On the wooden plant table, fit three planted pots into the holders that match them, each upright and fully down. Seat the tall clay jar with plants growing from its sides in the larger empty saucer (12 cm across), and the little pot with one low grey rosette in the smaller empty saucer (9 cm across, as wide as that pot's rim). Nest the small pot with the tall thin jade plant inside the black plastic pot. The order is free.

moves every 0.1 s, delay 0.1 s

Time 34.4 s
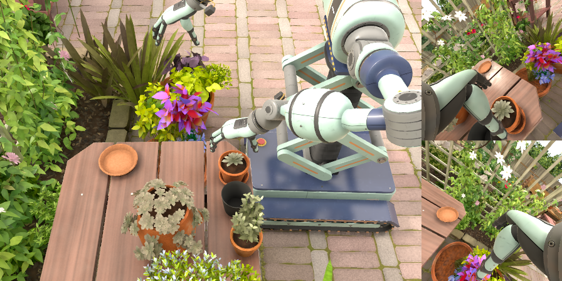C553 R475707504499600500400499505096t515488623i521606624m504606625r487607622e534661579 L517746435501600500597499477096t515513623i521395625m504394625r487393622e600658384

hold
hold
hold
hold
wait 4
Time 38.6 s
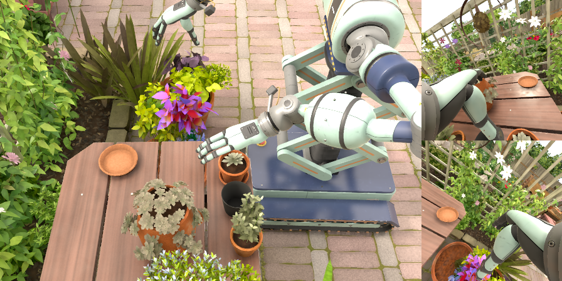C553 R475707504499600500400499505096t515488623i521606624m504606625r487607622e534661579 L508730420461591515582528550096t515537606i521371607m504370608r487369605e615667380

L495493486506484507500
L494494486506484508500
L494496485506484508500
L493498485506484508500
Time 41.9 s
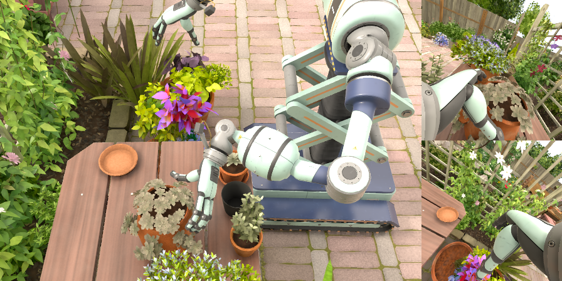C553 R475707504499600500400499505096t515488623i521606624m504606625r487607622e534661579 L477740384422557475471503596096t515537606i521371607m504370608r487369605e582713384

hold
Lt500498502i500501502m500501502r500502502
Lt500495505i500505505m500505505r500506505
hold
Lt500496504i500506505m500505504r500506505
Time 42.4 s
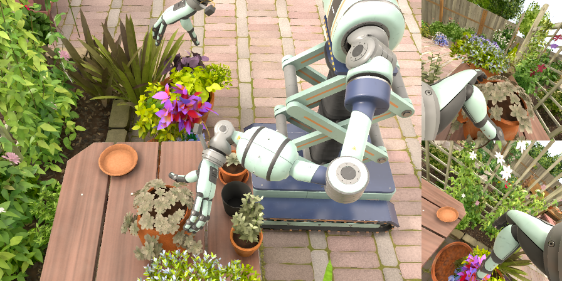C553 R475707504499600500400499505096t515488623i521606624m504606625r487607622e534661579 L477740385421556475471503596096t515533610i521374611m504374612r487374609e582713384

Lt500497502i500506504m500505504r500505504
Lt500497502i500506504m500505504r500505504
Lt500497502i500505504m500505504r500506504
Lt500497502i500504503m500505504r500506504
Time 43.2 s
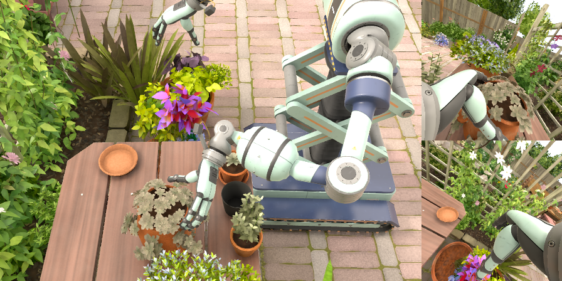C553 R475707504499600500400499505096t515488623i521606624m504606625r487607622e534661579 L477739384421556474471503596096t515525616i521383618m504385621r488387618e582713384

Lt500496503m500506503r500505503
Lt500496503m500505503r500505503
Lt500496502i501500500m499500500r500505502
Lt500496502i500499500m500500499r500505501
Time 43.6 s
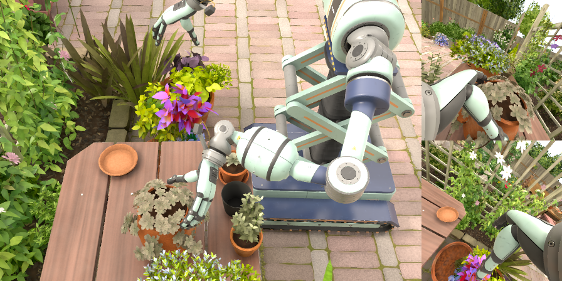C553 R475707504499600500400499505096t515488623i521606624m504606625r487607622e534661579 L477740384421556474471503596096t515520619i521383617m504389623r488392621e582713384

Lt500495502r500505500
Lt500496503r500504500
Lt500496502m500500501r500501500
Lt500496502m500499500r500499500
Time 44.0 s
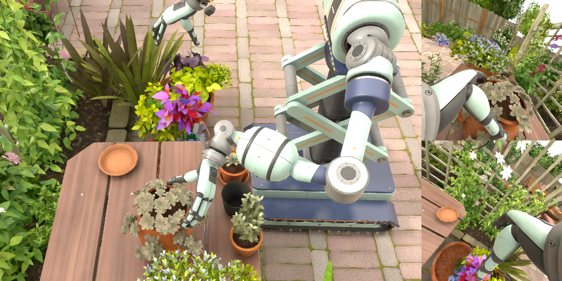C553 R475707504499600500400499505096t515488623i521606624m504606625r487607622e534661579 L477740385421556475471503596096t515515622i521381617m504388622r488397622e582713384

Lt500494502
Lt500496502
Lt500490502i500508503m500505501r500495499
Lt500479504i500514506m500509502
Lt501469503i500520507m500512502
Lm500512502r500503501
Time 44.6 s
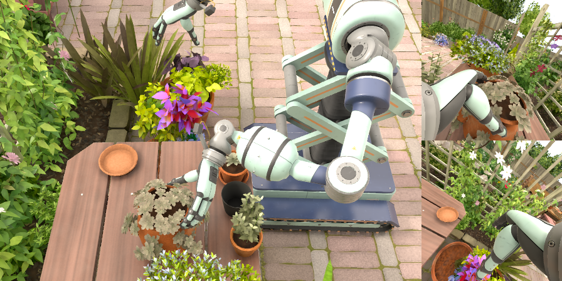C553 R475707504499600500400499505096t515488623i521606624m504606625r487607622e534661579 L477739385421556474471503596096t515508624i520383617m504389623r487392621e582713384

hold
Lt501476502
Li500518506r500497499
hold
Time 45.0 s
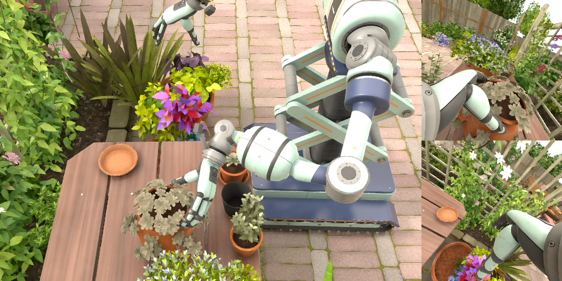C553 R475707504499600500400499505096t515488623i521606624m504606625r487607622e534661579 L477739385421556475471503596096t515505624i520384618m504389623r487395622e582713384

L499499498
L497497497502501499500m500512502r500503501
L494495494503500497500
L492492491504500495500
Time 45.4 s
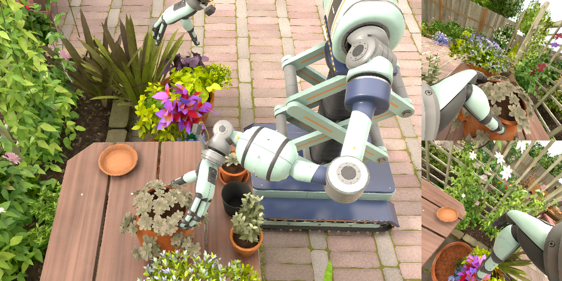C553 R475707504499600500400499505096t515488623i521606624m504606625r487607622e534661579 L476739384422558476472502596096t513505624i520385618m503390623r487393621e582713384

L491491489505500495500t505475502i500517505r500497499
L491490489505500495500t507469503i500522507m501515503r500504501
L492489491505500496500
L493489492505500496500
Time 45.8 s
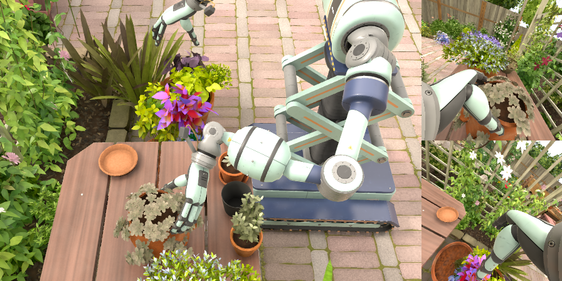C553 R475707504499600500400499505096t515488623i521606624m504606625r487607622e534661579 L471737379428567481472497596096t511505624i520386620m503391624r487397622e578713385

L494489492505500496500t509470503r500503500
L495489493504500496500
L495490494504500497500
L495491494504500497500t509477503i499516505m500514502
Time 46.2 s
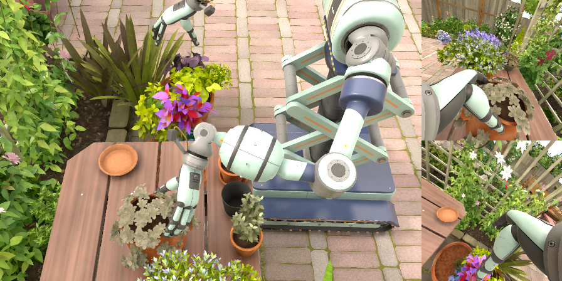C553 R475707504499600500400499505096t515488623i521606624m504606625r487607622e535661579 L467735376433573485471494596096t512503625i520388621m504392625r488400622e573713387

L496491495504500497500
L497490496504500498500t510477502r500499500
L497491496504500498500t509481502i501513504m499510501
L497490495503500498500r500501500
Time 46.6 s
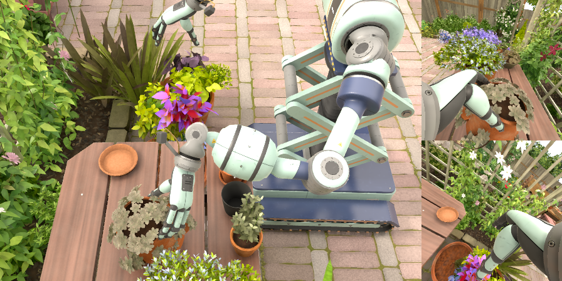C553 R475707504499600500400499505096t515488623i521606624m504606625r487607622e535661579 L465732374437577488471490595089t515498626i518392622m504397626r488399622e569712389

L498491495503500498500t507483501i501512503r500505501
L498490495503500498500t505481501i502513503m500508500
L499490496502500499500
L500493497501500499500t501480500i503511503m501506500r499504500
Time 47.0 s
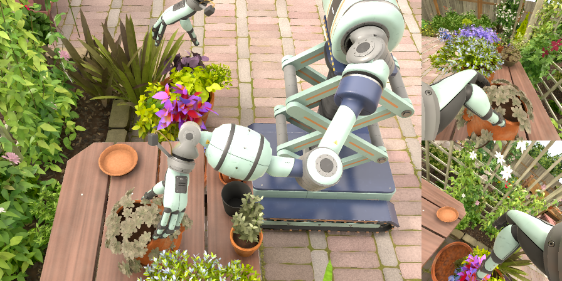C553 R474707504499600500400499505096t515488623i521606624m504606625r487607622e535661579 L462731372440579492471487595082t517496627i518395623m503401626r488401623e566711391

Lt502479499i503512503
L503494500t502478499m501507500r498505501
Lt502477499i503513504r498506501
hold
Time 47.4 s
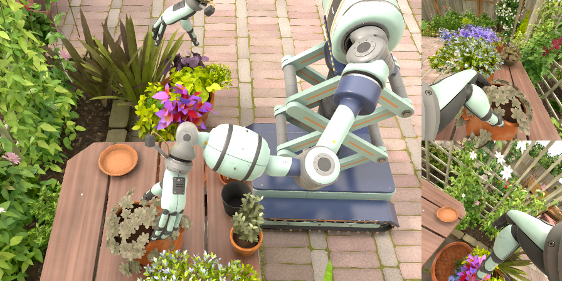C553 R474707504499600500400499505096t515488623i521606624m504606625r487607622e535661579 L462730371440580492471487595081t515495626i518396623m503401626r488401623e565711391

Lt503474497i504516505m501511500
L504495502
L506495504499500502500
L509496506498500503500i504514504r498507501
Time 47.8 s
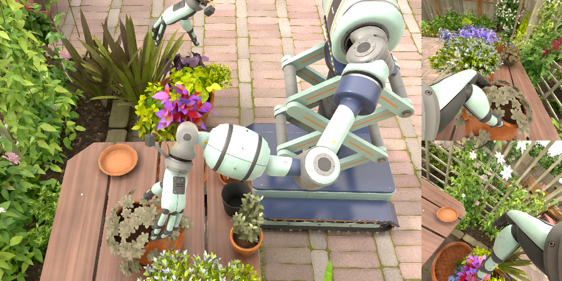C553 R474707504499600500400499505096t515488623i521606624m504606625r487607622e535661579 L462730372440579491471488595080t514494626i518396625m503402626r488401623e566711391

L512497507497500504500
L514498509497500505500
L515499510496500506500t504473498i504512503m501508499r497506501
L516500511496500507500
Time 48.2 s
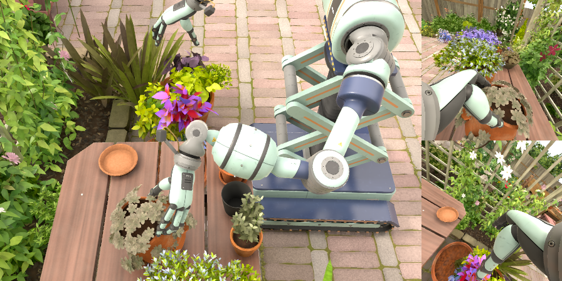C553 R475707504499600500400499505096t515488623i521606624m504606625r487607622e535661579 L466731374435575488471491595080t514495625i519397625m503403626r488402623e570712389

L516500511496500507500e508503497
L516501511496500506500i504510503e505501498
L515502510496500506500e506502498
L515503510496500506500e505504499
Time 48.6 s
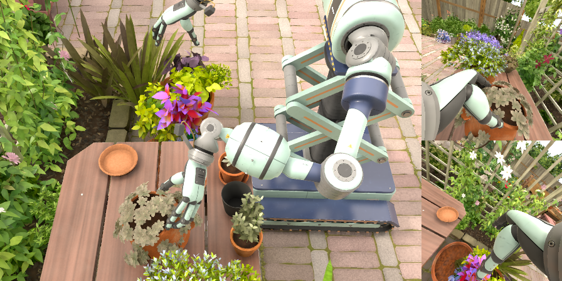C553 R475707504499600500400499505096t515488623i521606624m504606625r487607622e535661579 L472732379427566482472495596080t514496625i519397625m503404625r488402623e579711384

L515504510496500506500e504506500
L514504509496500507500e502506501
L513506508496500507500t505472498r496507501e501505501
L512506508496500505500
